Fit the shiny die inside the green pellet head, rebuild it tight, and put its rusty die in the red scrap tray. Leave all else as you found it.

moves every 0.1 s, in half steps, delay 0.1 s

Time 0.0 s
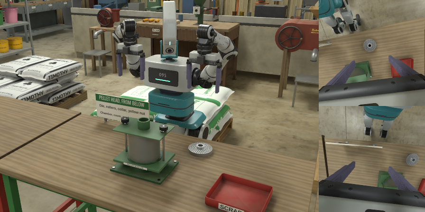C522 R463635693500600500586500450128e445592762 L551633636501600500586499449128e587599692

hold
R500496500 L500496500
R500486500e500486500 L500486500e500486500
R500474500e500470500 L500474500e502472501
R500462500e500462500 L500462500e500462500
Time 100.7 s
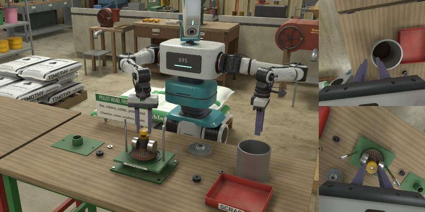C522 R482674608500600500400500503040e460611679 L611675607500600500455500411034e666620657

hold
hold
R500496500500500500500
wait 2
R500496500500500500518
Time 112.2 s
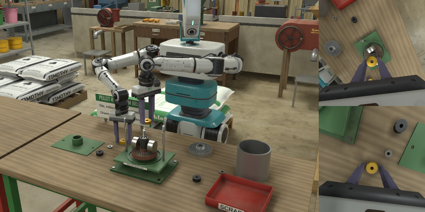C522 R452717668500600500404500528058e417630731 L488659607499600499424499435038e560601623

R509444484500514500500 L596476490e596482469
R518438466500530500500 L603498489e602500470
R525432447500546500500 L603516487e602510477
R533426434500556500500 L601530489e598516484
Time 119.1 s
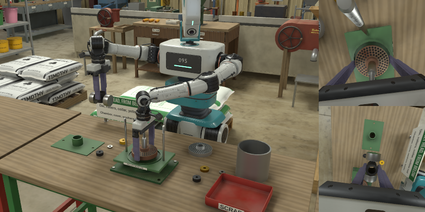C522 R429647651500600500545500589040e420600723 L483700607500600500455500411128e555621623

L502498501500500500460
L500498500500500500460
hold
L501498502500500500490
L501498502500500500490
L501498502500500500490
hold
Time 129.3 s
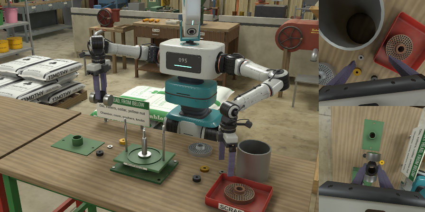C522 R429647651500600500545500589040e420600723 L571703584500600499507499400128e633617622

L470502608502526501500e506500502
L470502608502524501500e498502499
L470502606502524501500e490502493
L468502605502524501500e480500488
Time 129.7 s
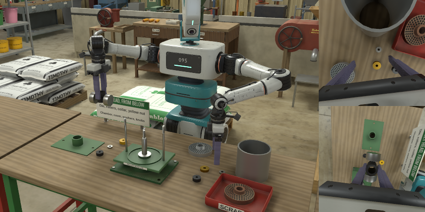C522 R429647651500600500545500589040e420600723 L564703607500600499488499401128e635617623

L468502605502524501500
L470504606502522501500
L471504602502520501500
L477504583502514501500
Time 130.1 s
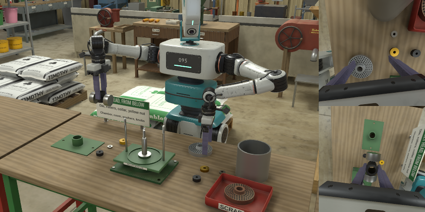C522 R429647651500600500545500589040e420600723 L557704630500600499471499404128e629618619

L483502560502510501500
L491500531
hold
hold
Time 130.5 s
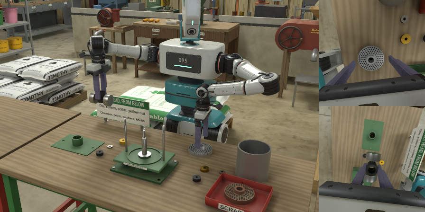C522 R429647651500600500545500589040e420600723 L553704644500600500463500407128e620620616

L500500500
hold
hold
hold
L498512508500494500500
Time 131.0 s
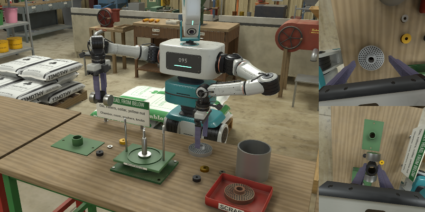C522 R429647651500600500545500589040e420600723 L552705644500600500463500407128e620620616

L495526511500490500500
L496538507e480516497
L499546504500498500500
L502542501
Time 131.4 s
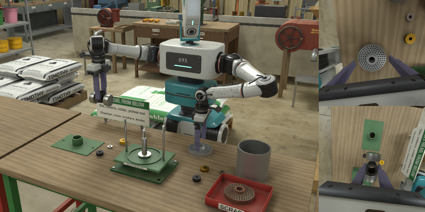C522 R429647651500600500545500589040e420600723 L552710645500600500467500406128e618622615

L502532501
L500522500
L500516500
hold
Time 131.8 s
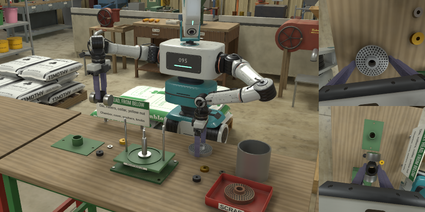C522 R429647651500600500545500589040e420600723 L552717645500600500467500405128e616626615

hold
L502500501499500502460
L502500501500500500460
L501500502500500500460
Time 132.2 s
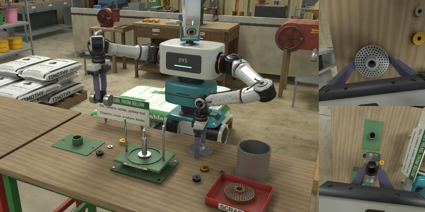C522 R429647651500600500545500589040e420600723 L552719645500600500467500405128e617627615

L500498500498500499460
L499498502500500500490
L499498502499500502490
L499496502499500502490
L499486502
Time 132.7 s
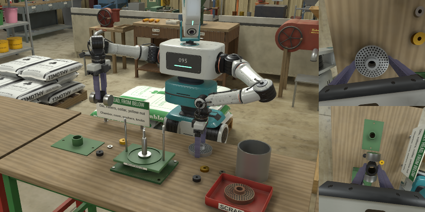C522 R429647651500600500545500589040e420600723 L552719645500600500467500405118e616627615

L500472500
L491450495
L480434490500502500500
L464410482
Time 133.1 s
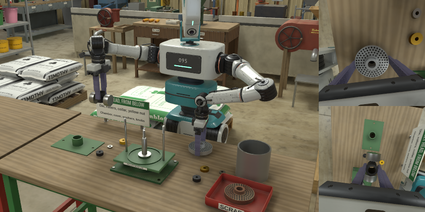C522 R429647651500600500545500589040e420600723 L551714645500600500468500405118e617625615

L449402473498502501500e466450488
L440404469498504501500e457446492
L438412468e454452493
L433412465499504502500e454462495
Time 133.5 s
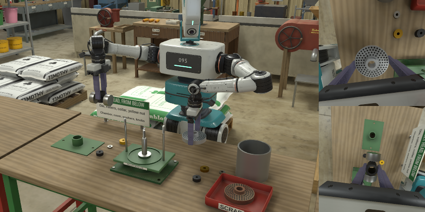C522 R429647651500600500545500589040e420600723 L541697640501600501465501406118e610615613

L431414464499504502500e449460498
L431418464498504501500e448460500
L429420464498504501500e445462503
L427422463499504502500e445468505
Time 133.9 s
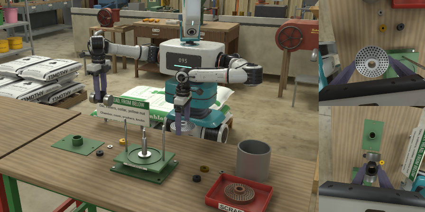C522 R429647651500600500545500589040e420600723 L526680631501600501462501407118e598607613

L428426461499504502500e437470509
L424428460497504503500e434472513
L422432460497504503500e429474517
L419440457498504501500e423476524
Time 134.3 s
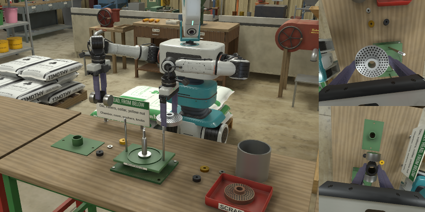C522 R429647651500600500545500589040e420600723 L510665622501600501459501409118e584601615

L421450457e419482529
L428466461498502501500e425492531
L439484466e436500530
L456506473498502501500e450508523
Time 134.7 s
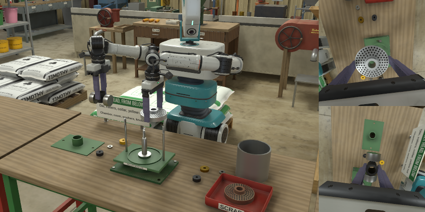C522 R429647651500600500545500589040e420600723 L492656613501600501456501410118e566599620

L468522481e464514517
L481536486e479518509
L490540493499500502500e494524500
L499530498e499518496
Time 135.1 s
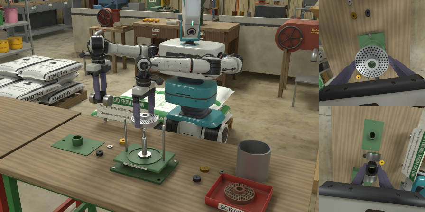C522 R429647651500600500545500589040e420600723 L484662608500600500455500411118e557602624

L502514501e501508498
L504498501498500499500
hold
hold
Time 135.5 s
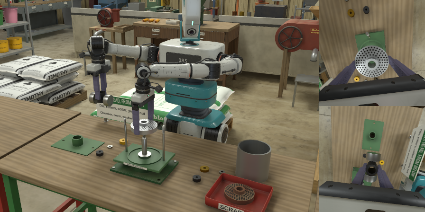C522 R429647651500600500545500589040e420600723 L483669607500600500455500411118e556606624

hold
hold
L503486503
hold
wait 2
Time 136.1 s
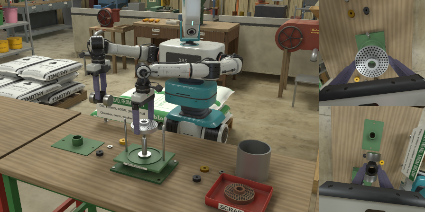C522 R429647651500600500545500589040e420600723 L483668607500600500455500411118e557605624

L501492502
L501498502
L503512503
L503524503
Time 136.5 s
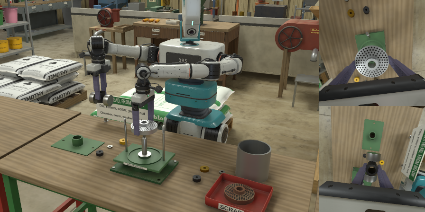C522 R429647651500600500545500589040e420600723 L483669607500600500455500411118e556606624

L501534502e505516497
L501540502e499520498
L501542502e501524498
L503542503e501522498
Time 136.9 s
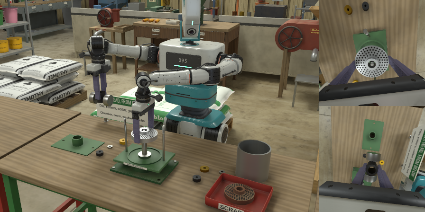C522 R429647651500600500545500589040e420600723 L483681607500600500455500411118e557611623

L505542504e498516499
L503542503
L503540503
L503536503
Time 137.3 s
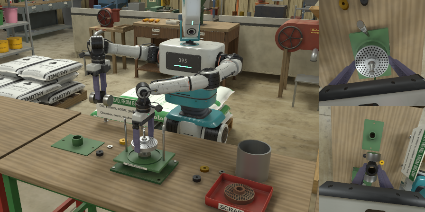C522 R429647651500600500545500589040e420600723 L483692607500600500455500411119e556616623

L503524503
L503514503
L503506503
L503500503
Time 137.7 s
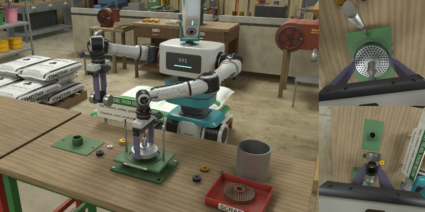C522 R429647651500600500545500589040e420600723 L483699607500600500455500411119e556621623

L503494503
hold
hold
L503498503500500500510
hold
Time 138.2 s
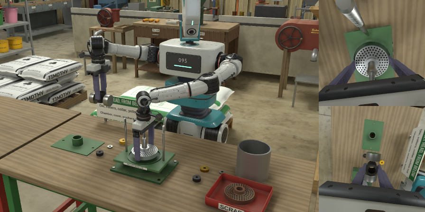C522 R429647651500600500545500589040e420600723 L483701607500600500455500411118e556622623

hold
hold
L503498503
hold
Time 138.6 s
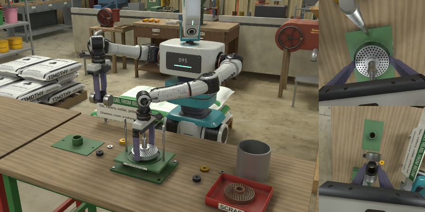C522 R429647651500600500545500589040e420600723 L483700608500600500455500411128e556622623

L502496501
L502472501
L502440501
L502412501e507448498
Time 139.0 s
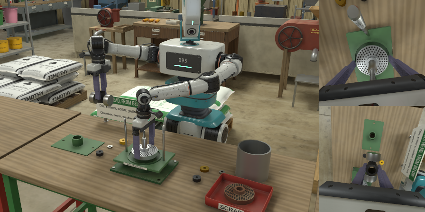C522 R429647651500600500545500589040e420600723 L483696608500600500455500411128e556620623

L501398502
L501392502
L504392501500502500460
L519396499500504500460
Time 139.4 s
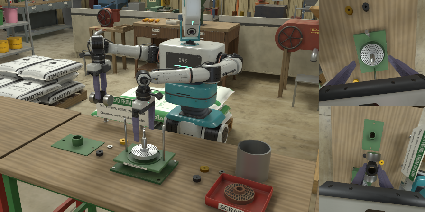C522 R429647651500600500545500589040e420600723 L483677608500600500455500411128e557609623

L538406498500506500460e531450492
L564428495500508500460e557456481
L588450491501510498460
L601476489502512499470
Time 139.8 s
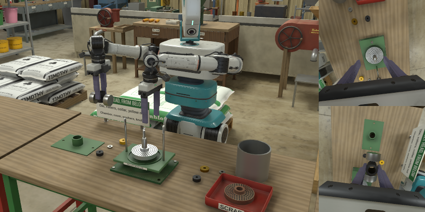C522 R429647651500600500545500589040e420600723 L494656607500600499450499413088e565599621

R504490499 L607496488502512501500
R518486488 L607516488500510500500
R536480475 L605530490501512498500e599512486
R556476457 L598544490501512498500
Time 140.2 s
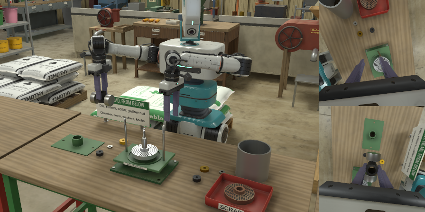C522 R431647649500600500545500589040e421600722 L516656604499600499443499418058e588599615

R569474445 L594552491500512500500
R580476437 L588564491502512499500
R583476434e553480430 L579570491502512499500
R583480434e558482433 L569580492500512500500
